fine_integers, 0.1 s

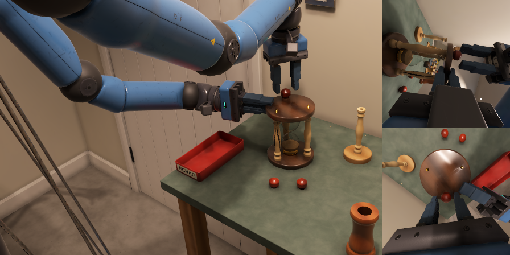R 658 -8 186, 0 0 -100, -90 44 0, 37. L 609 4 146, 45 -89 0, 0 0 100, 13. Base. Camera -96 -718 718, 46 72 -52, 79 -60 -12
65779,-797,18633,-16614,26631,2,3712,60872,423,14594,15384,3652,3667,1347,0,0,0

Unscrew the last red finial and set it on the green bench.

65806,-792,17338,-16615,26621,2,3712,60887,421,14557,15378,3674,3665,49,8,9,2
